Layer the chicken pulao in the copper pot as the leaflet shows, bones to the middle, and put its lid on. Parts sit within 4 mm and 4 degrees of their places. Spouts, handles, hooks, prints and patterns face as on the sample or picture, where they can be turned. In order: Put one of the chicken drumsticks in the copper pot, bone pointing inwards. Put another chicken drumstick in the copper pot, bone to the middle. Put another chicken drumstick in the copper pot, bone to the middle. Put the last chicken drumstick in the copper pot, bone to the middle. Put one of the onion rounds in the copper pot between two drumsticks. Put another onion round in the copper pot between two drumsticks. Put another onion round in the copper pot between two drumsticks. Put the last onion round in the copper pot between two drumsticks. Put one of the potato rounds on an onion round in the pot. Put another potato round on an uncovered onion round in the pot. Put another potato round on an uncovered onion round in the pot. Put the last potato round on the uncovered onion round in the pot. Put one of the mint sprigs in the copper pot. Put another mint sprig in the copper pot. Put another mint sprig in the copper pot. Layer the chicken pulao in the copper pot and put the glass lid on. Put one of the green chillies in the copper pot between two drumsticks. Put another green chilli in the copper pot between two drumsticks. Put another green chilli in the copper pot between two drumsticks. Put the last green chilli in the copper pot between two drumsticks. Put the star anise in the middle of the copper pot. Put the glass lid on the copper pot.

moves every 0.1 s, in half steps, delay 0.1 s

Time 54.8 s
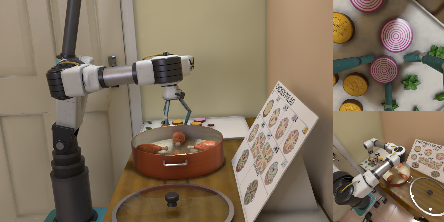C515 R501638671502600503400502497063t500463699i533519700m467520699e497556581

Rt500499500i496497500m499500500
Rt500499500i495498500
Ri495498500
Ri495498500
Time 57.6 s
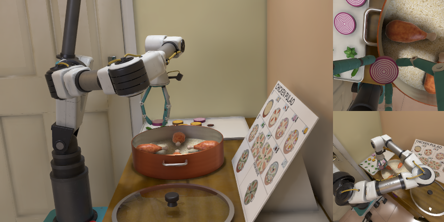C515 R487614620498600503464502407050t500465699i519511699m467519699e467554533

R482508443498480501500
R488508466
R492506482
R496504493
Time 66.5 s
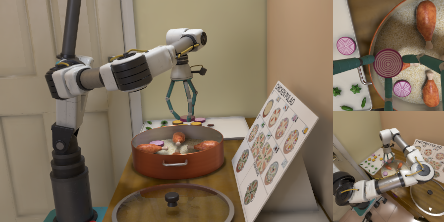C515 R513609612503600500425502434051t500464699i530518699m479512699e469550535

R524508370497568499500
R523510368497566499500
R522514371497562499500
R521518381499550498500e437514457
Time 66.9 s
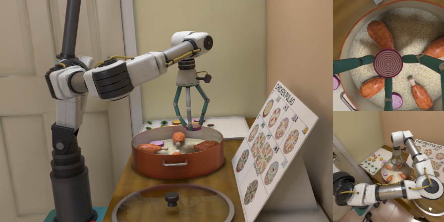C515 R517611589502600498405501468051t500464699i530517699m479512699e457553525

R520520395499538498500
R515518416499524498500
R512516439
R506512462
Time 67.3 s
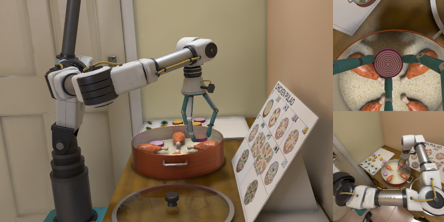C515 R520614572502600498401502486051t500464699i530517699m479512699e449555520

R503508480497502499500
R501502493
hold
hold
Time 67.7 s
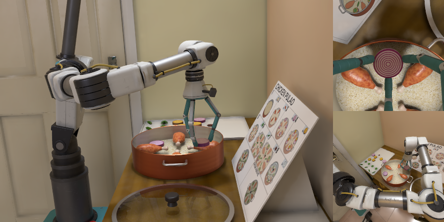C515 R521616569502600497401502487051t500464699i530517699m479512699e448556520

hold
R497508504
R497520504
R497534504
R497542504
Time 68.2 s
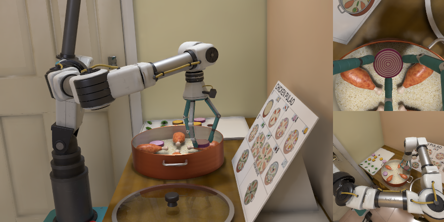C515 R521618569502600497401502486051t500464699i530517699m479512699e448557519

R497548502
R498548501
R498542501
R499532503
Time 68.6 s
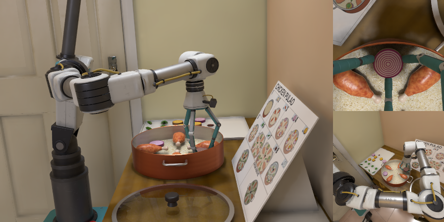C515 R521627569502600497401502486051t500464699i530517699m479512699e447560519

R499520503
R497512502
hold
hold
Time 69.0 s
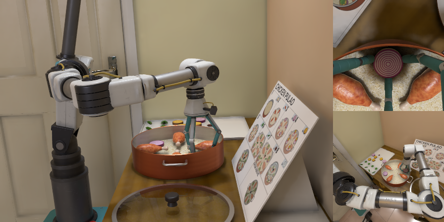C515 R521631569502600497401502486051t500464699i530517699m479512699e447561519

R499498503
Ri494496499m507497498
hold
Rt500504499i495497499m505498499
Rt500501500i498499500m502499500
R499496503t500499500i501500500m499500500
R499494503t500498500i501500500m499500500
R498492501t500498500i501501500m498501500
R498482501t500498500i502501500m498501500
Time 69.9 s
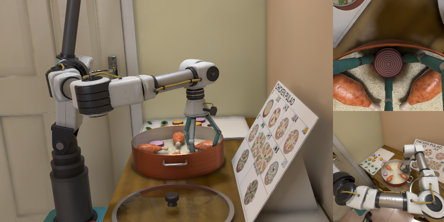C515 R521631570502600497401502486054t500462699i532518700m478513699e447561519

R497468502t500495500i504503500m494503500
R497446504500498500500t500496500i503502500m489506500e501480502
R498426508t500499500i501500500
R501404527500494500500t500502500m494504500
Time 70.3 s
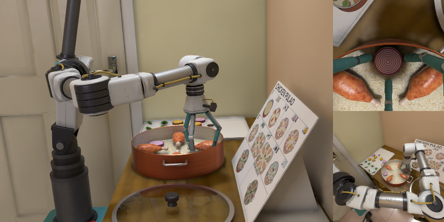C515 R521625570502600497401502486066t500458699i535521700m469518699e447558519

R500392550501490502500
R503398579501482502500
R503416604501478502500m499500500
R504440622501474502500e570470552
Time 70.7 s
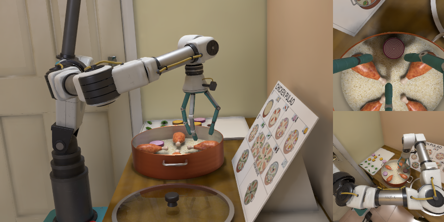C515 R521608579502600498402502479067t500460699i535520700m466520699e455552524

R505460632503472501500e571472557
R504480635504472503500e571478561
R505494637504472503500
R505510637504472503500
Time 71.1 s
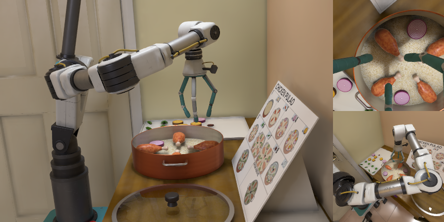C515 R522602601501600500407501463068t500460699i535520700m465520699e468547536

R505522637503472501500
R503534633504472500500
R505546628504472500500
R504562619504472500500
